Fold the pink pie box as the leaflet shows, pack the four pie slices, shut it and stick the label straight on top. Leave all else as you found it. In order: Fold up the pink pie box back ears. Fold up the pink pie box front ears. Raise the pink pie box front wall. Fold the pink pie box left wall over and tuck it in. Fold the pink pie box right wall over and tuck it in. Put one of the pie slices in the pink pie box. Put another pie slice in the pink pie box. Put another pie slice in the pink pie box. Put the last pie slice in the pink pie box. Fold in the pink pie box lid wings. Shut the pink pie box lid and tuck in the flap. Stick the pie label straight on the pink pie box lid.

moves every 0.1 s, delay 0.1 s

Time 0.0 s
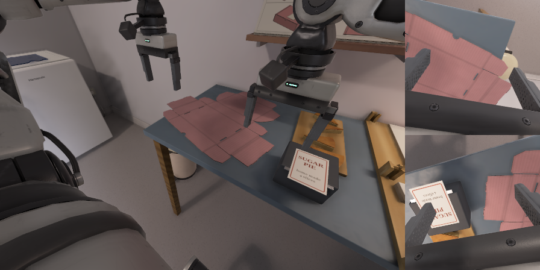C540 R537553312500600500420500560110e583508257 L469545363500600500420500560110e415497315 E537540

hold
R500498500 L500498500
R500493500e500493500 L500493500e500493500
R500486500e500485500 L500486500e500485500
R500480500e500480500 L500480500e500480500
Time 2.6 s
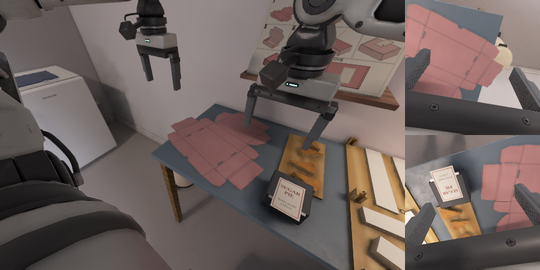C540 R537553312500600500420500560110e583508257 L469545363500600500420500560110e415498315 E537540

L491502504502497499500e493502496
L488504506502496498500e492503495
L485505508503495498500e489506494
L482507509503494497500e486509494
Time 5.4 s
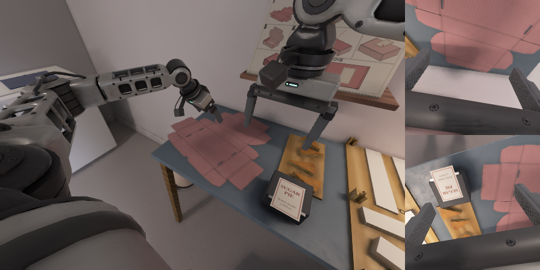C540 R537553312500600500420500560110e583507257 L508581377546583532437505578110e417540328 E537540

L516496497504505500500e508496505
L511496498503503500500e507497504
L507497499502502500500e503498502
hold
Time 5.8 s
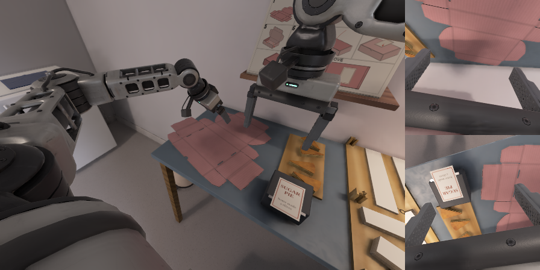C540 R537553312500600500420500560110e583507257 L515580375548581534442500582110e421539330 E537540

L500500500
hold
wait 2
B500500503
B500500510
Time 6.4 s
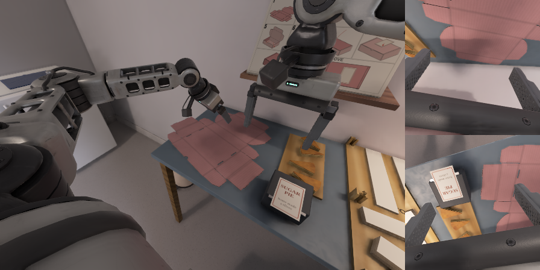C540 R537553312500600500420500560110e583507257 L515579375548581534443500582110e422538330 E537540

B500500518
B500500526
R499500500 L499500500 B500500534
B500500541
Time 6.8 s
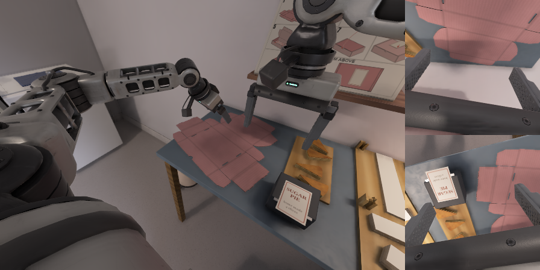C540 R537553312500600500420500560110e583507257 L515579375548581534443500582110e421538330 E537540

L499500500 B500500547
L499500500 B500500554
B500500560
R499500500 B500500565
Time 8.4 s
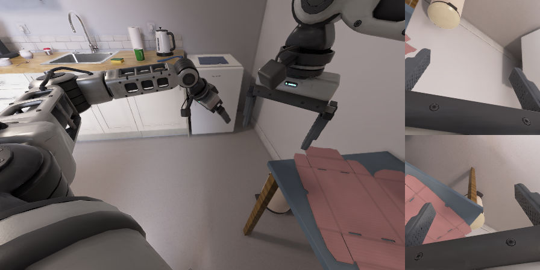C540 R537553312500600500420500560110e582507257 L514579375548581534443500582110e421538330 E537540

B500500571
B500500566
B500500561
L501500500 B500500556
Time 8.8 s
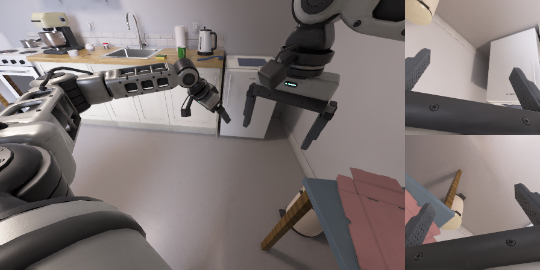C540 R537553312500600500420500560110e583507257 L514579375548581534443500582110e421538330 E537540

B500500549
B500500542
R501500500 B500500535
L501500500 B500500529
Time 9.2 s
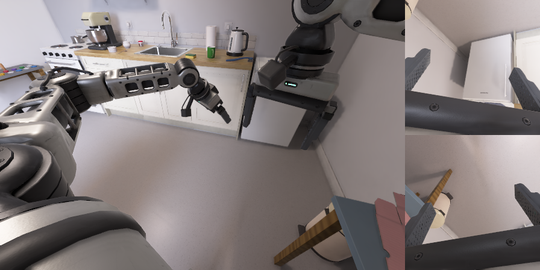C540 R537553312500600500420500560110e583507257 L515579375548581534443500582110e421538330 E537540

B500500521
B500500513
R501500499 L501500500
B506500501
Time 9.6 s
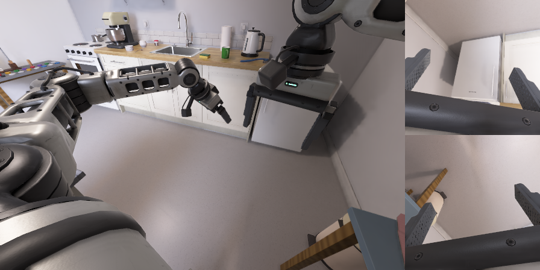C540 R537553312500600500420500560110e583507257 L515579375548581534443500582110e421538330 E537540

B516500499
B528500500
B539500500
B549500500
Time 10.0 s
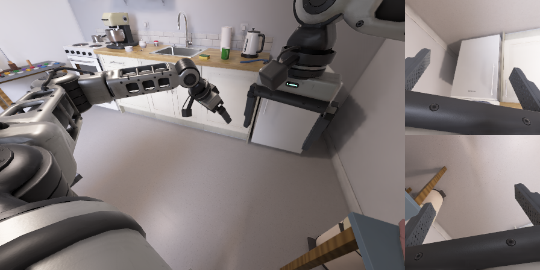C540 R537553312500600500420500560110e583507257 L515579375548581534443500582110e422538330 E537540

B556500500
B561500501
B564500501
B566500500
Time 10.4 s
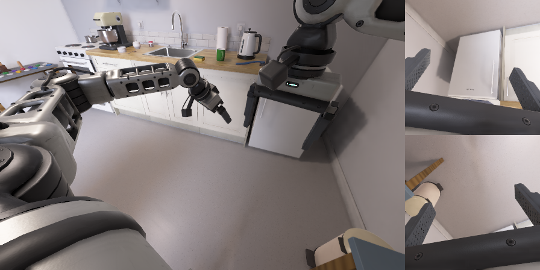C540 R537553312500600500420500560110e583507257 L515579375548581534443500582110e421538330 E537540

B565500500
B562500500
B556500500
B549500500
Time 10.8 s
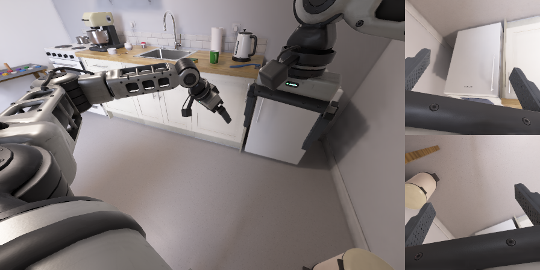C540 R537553312500600500420500560110e583507257 L515579375548581534443500582110e421538330 E537540

B540500500
B530500500
B518500500
R499499499 B507500500
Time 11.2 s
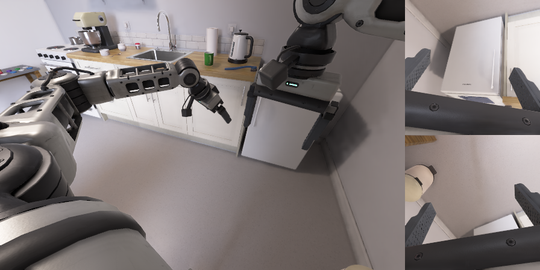C540 R537553312500600500420500560110e583507256 L515579375548581534443500582110e421538330 E537540

B501500496
B499500489
B500500480
B500500472
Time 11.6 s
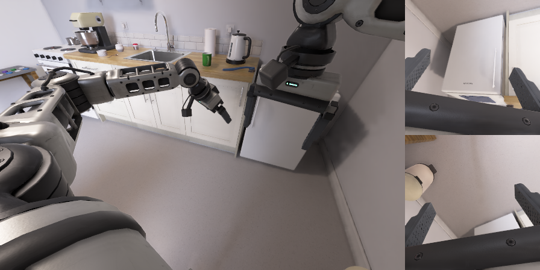C540 R537553312500600500420500560110e583507257 L515579375548581534443500582110e422538330 E537540

R501500500 L501500500 B500500465
L501500499 B500500458
B501500450
R501500500 L501500500 B501500444
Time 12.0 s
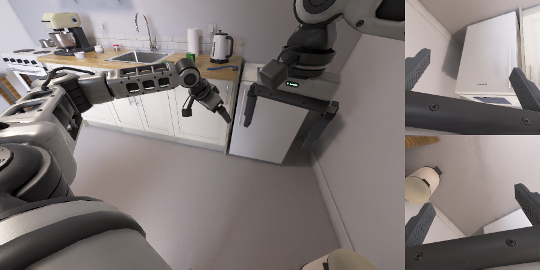C540 R537553312500600500420500560110e583507257 L515579375548581534443500582110e422538330 E537540

B500500438
B500500433
R500500499 B500500428
L501500500 B500500424
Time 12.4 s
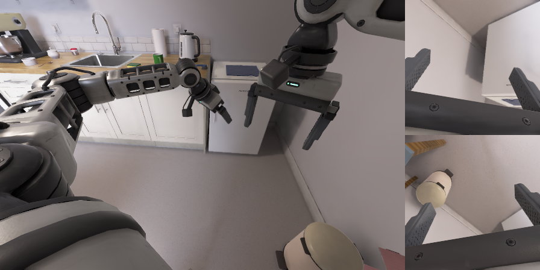C540 R537553312500600500420500560110e583507257 L515579375548581534443500582110e422538330 E537540

B500500421
B500500419
B500500418
B500500417
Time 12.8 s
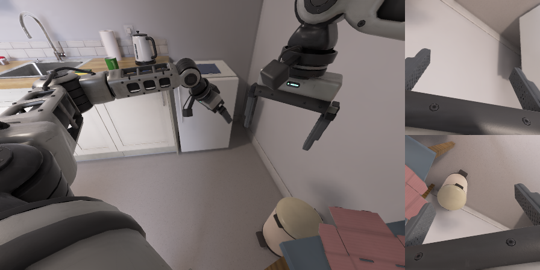C540 R537553312500600500420500560110e583507257 L516579375548581534443500582110e422538330 E537540

B500500417
B500500418
B500500420
B500500423
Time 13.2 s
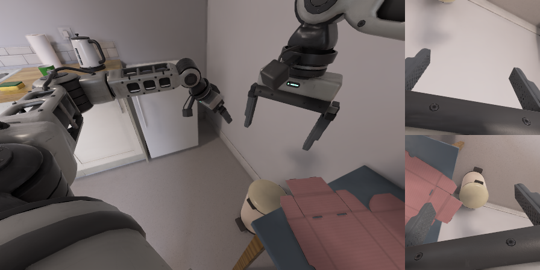C540 R537553312500600500420500560110e583507257 L516579375548581534443500582110e422538330 E537540

B500500426
B500500429
B500500434
B500500440
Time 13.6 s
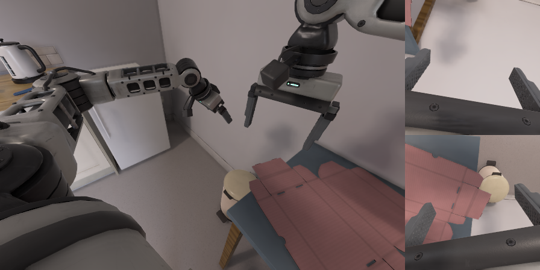C540 R537553312500600500420500560110e583507257 L516579375548581534443500582110e422538330 E537540

B500500446
L499500500 B500500453
B500500460
B500500467
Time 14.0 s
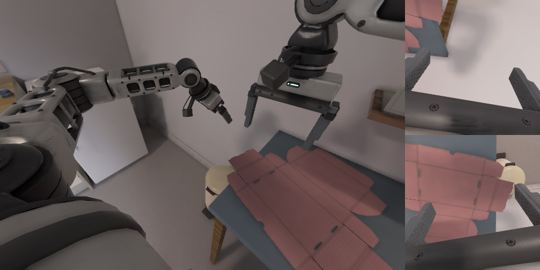C540 R537553312500600500420500560110e583507257 L515579375548581534443500582110e422538330 E537540

L499500500 B500500474
R499500501 B500500483
L498500500 B500500491
hold
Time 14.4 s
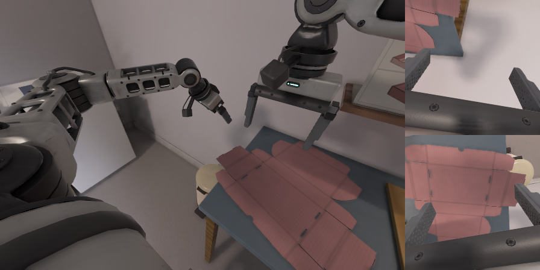C540 R537553312500600500420500560110e583507257 L515579375548581534443500582110e422538330 E537540

hold
hold
hold
E492503
E468511
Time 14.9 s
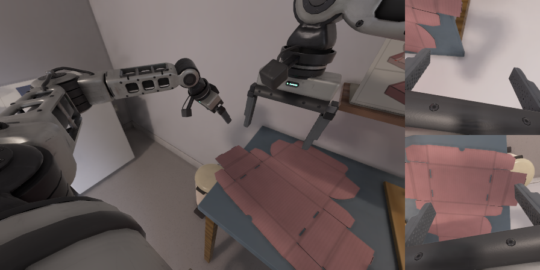C540 R537553312500600500420500560110e583507257 L515579375548581534443500582110e421538330 E537540

E435523
E406534
E390539
E393538
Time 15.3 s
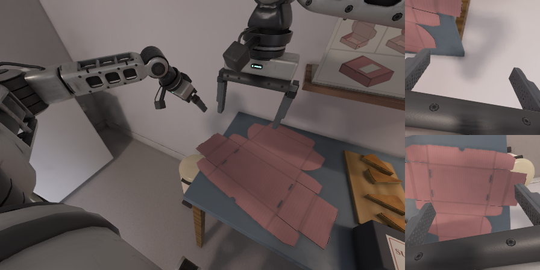C544 R518551319500600500409500541110e575506275 L483578376540581543426500568110e401537312 E524544

E416530
E449518
hold
hold
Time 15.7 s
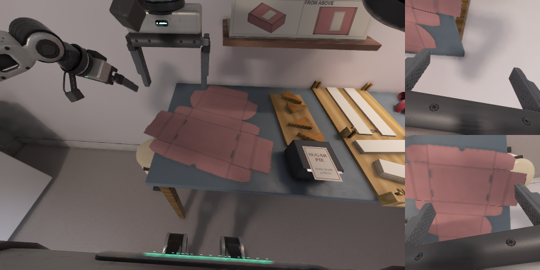C552 R483548321500600500400500503110e552503302 L428575360520581555406500534110e377534270 E502552

hold
hold
hold
hold
R517513506500502500460 L508508506498500501460
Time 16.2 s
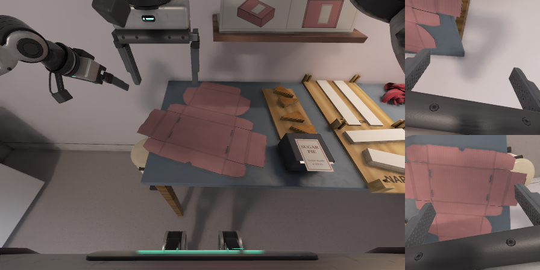C553 R480548321500600500400500500110e550503304 L424575358518581556405500531110e376534266 E500553

R534526513500504500460 L515516512496500501460
R543532517500505500460 L520519516496500501460
R542531516500505500460 L519518515496500501460
R540530514500505500460 L518519514496500502460
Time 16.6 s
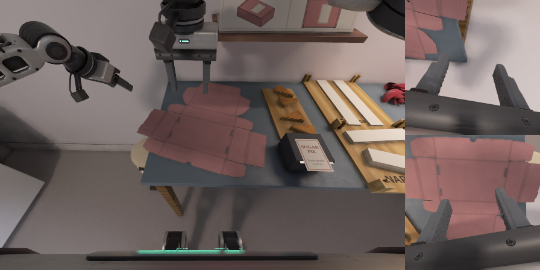C553 R494559326500600500400500506046e561508305 L431581363517584552405500531045e380536273 E500553

R541531515500505500468e535514496 L518519514496500502469
R541531516500505500500e533513494 L519519515496500501500
R541531515500505500500e531514493 L518518515496499501500
R540530515500505500500 L518518514496499502500
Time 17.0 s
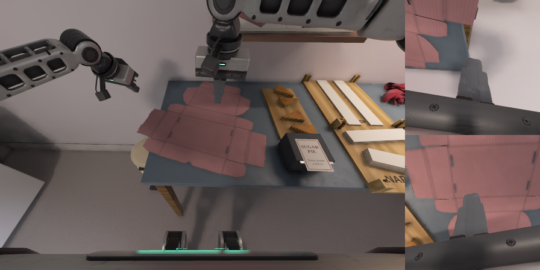C553 R512572333500600500401500513000e576515304 L439589370516587546405500531000e389539283 E500553

R541531515500504500500 L518518514496500502500
R541531515500504500500 L519518515496500501500
R541531515500505500500 L518518515496500501500
R541530515500505499500 L518519514496500502500
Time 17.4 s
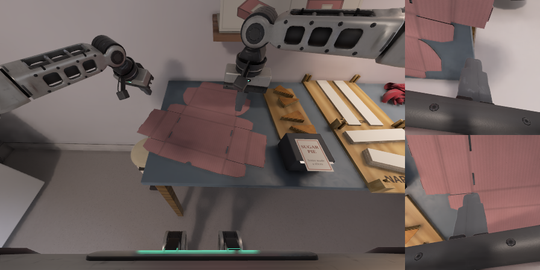C553 R529586339499600500402499520000e589522300 L447597376513591540405500531000e399542292 E500553

R540530515500505499500 L516519512497500502500
R540530515500505500500e515512491 L513519510497500501500
R539531515500505500500e512511491 L509520508
R533532513501504500500 L506520505499500500500
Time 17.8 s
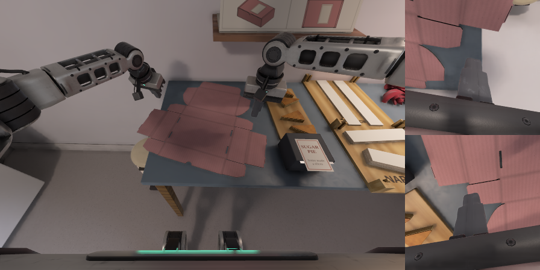C553 R547599346500600499404500527000e596529296 L453606381511593535405500531000e410545299 E500553

R524534509501503500500 L503520502
R513534505 L501519501
R504532502 L500518500e505505501
R500519501 L499511500
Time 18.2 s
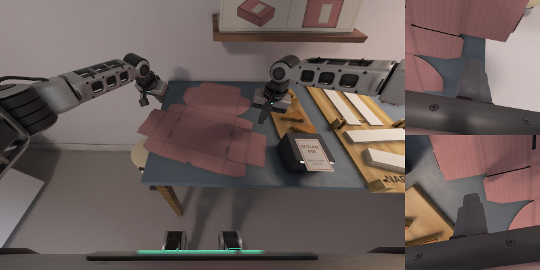C553 R556614349500600500405500531000e598535294 L454614382511593535405500531000e415549300 E500553

R500506500 L500503500
hold
hold
R500508500 L500509500
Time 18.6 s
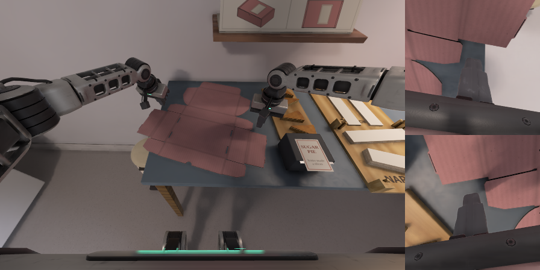C553 R556617349500600500405500531000e597538295 L454616382511593535405500531000e416550300 E500553

R500516500 L500517500
R500518499 L500517500
R499513500 L500512500
R500507500 L500507500
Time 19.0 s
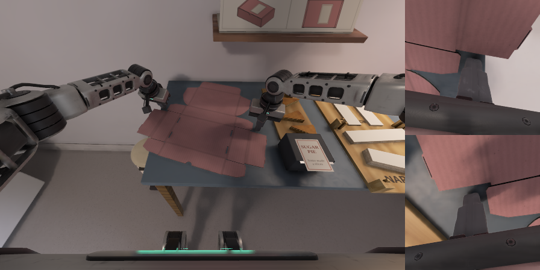C553 R556623349500600500405500531000e596540295 L454622382511593535405500531000e417552300 E500553

L500504500
hold
hold
R495502497 L502503495497500501500
R491502494 L502502489494500502500
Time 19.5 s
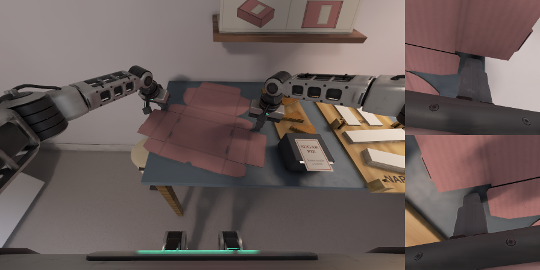C553 R556623349500600500405500531000e596541295 L454622382511593535405500531000e418553300 E500553

R489502492499499500500 L500502483491498503500
R490502493499496500500 L494503480490496503500
R491502495499494500500 L490503477488495503500
R491502495500493500500 L487503473486494504500
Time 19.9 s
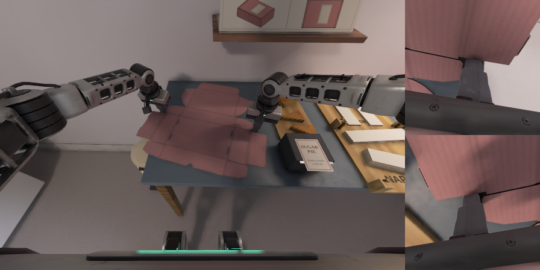C553 R553623347501600500404500528000e595541295 L453623375507597524404500527000e418552300 E500553

R490502495500493501500e497496503 L485503470484493504500
R489502494499492501500e496498503 L484503469484492503500
R487502494499492500500 L485503468489492502500
R488502494500492500500 L486502468494492501500
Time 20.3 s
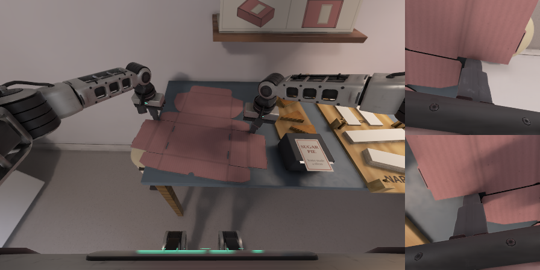C553 R550624346500600500402500517000e594540296 L447623363501600503401500517000e416551299 E500553

R487502494500492501500 L487501470498493500500e471497486
R489502495499493501500 L489499474500494500500
R489501495499494501500 L491499477500494500500
R491501495499495500500 L493499481500495500500
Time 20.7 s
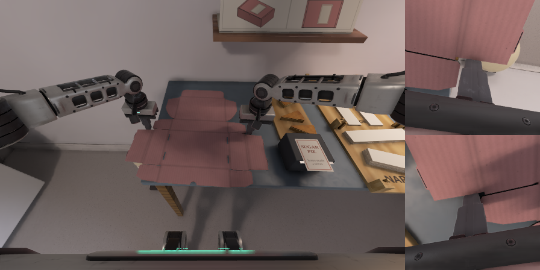C553 R546623344500600500400500507000e593540297 L442624350500600500400500506000e404550293 E500553

R494501497500497500500 L496499489
hold
hold
hold
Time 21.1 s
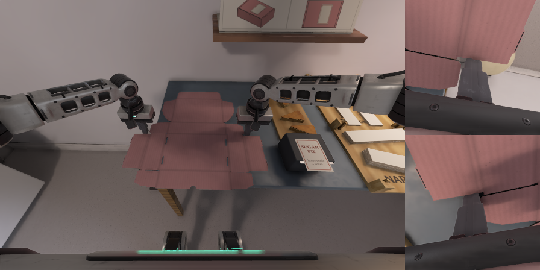C553 R544623343500600500400500503000e592540297 L441623346500600500400500503000e399550290 E500553

R501501504 L500500505
R503501508 L500500509
R505501512 L501501511
R505501512500500500500 L502501510500499500500
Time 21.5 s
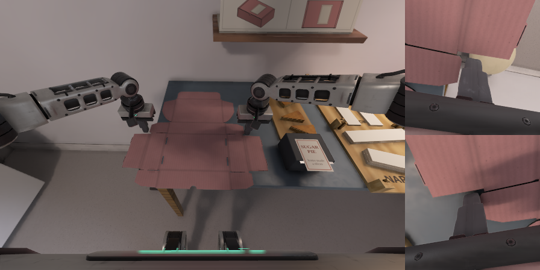C553 R545623345500600500400500503000e592541298 L441623348500600500400500503000e400550291 E500553

R500501509 L504500506
R495501505 L507499502500500500500
R493499503 L506498501
R494496501 L505496501
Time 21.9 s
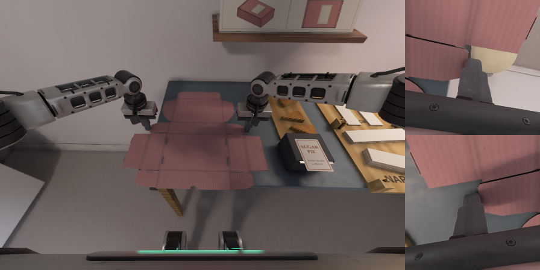C553 R544623348500600499400500503000e590541299 L443623350500600500400500502000e403551293 E500553

R494489501 L506489500
R492481501 L509482499
R487476500e498487503 L513477499
R486478499e498487503 L513479499
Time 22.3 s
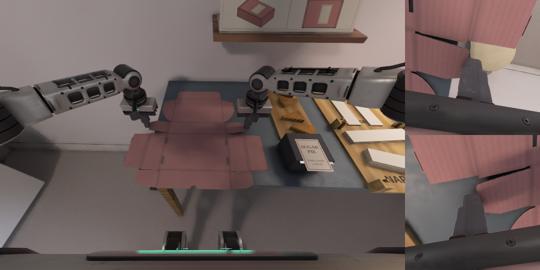C553 R543618348501600500400501504000e590540299 L444618351498600500400498502000e403549293 E500553

R496493499 L503493500
R510511499 L491512500
R512523499 L488523500
R507524500 L493525500e502507499
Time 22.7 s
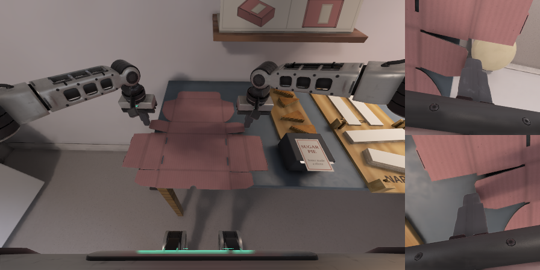C553 R544617348500600500400500503000e591537299 L443617350500600500400500502000e402548293 E500553

R498514500 L501515500
R493501501500500501500 L507502500500500499500
R491490500500500508500 L509490500500500492500
R489482500501500515500 L511482500499500485500
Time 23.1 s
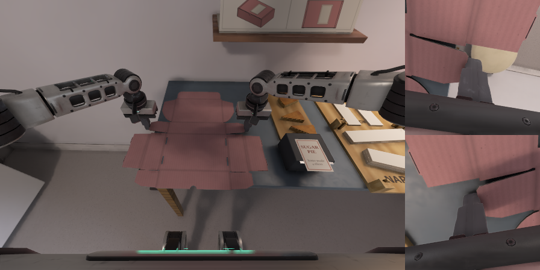C553 R544622348499600499400499503000e590541299 L443622350501600500400501502000e403550293 E500553

R484478500501499519500 L516478499499500481500
R478477500501499519500 L522477499500500481500
R469479500500500518500 L531480499500501482500
R462485501500500515500e496503502 L538485499499501485500
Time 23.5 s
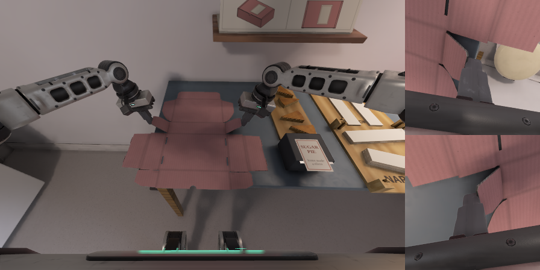C553 R536613348473596501404473502000e596540295 L450612350527596499404527502000e398549290 E500553

R460492501500500508500e486501509 L541492499500500492500
R459500501500500503500e478502513 L541500499
R463512501 L536512499500500499500
R470521501 L530520499
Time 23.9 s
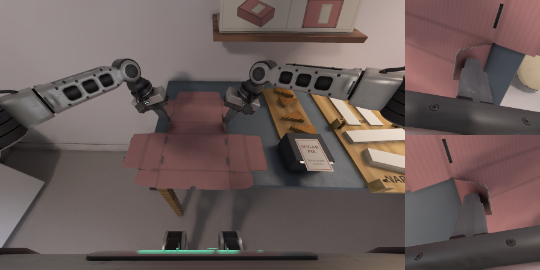C553 R519610348463593501407463502000e591541298 L468610350537593499407537503000e403551292 E500553

R480523501 L520523499
R489520500 L512521500
R495514500 L505515500e506503502
R499507500500500499500 L501506500500500501500
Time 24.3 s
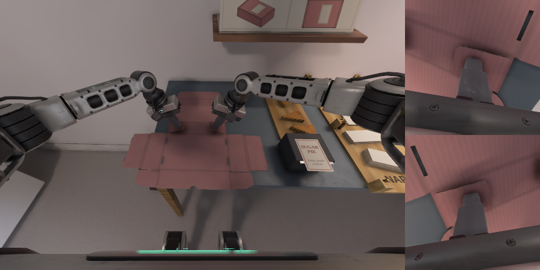C553 R512619349462593500407462503000e583547301 L475619350537593499407537502000e410556295 E500553

R507486500500500497500 L492486501500500503500
R518468500500500494500 L481469500500500506500
R534469500500500492500e520476496 L466469501501500508500
R545482496500500492500e526479491 L455481498500500508500
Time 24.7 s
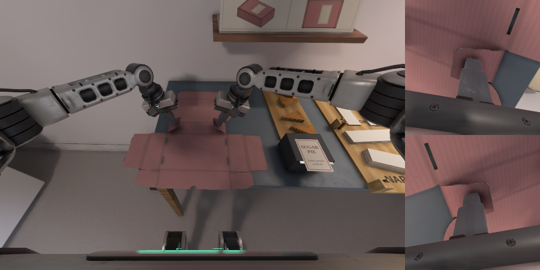C553 R517612349468595501405468502000e585543301 L470612350532595499405532503000e408552295 E500553

R542494481500500492500 L457495484500500508500
R532501466500500492500 L467502467500500508500
R522507455499500493500 L476507456500500507500
R517510450499500493500 L481510451500500507500e473496474
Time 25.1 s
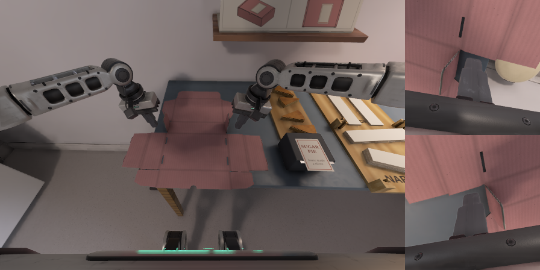C553 R533610338480598501402480503000e597536295 L453609340520598500402520503000e396547289 E500553

R514511448499500493500 L483511449500500507500e476494475
R513510448500500493500 L484510449499500507500
R513510448499500492500 L484510449499500507500
R514510449499500492500 L484510449500500507500
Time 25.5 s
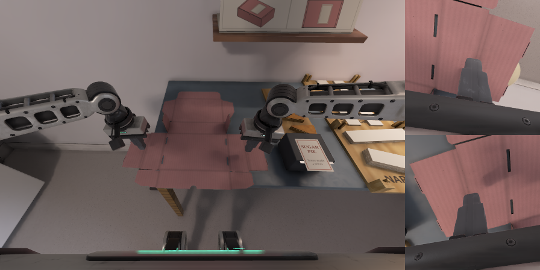C553 R539614316490600501401490503000e606536288 L446614319510600500401510502000e385546277 E500553

R513511452499500493500e509503490 L485511453500500507500
R511513458499500495500e505506492 L487513459499500506500
R506517474500500497500e502508496 L492516474499500504500
R502518488 L497517488
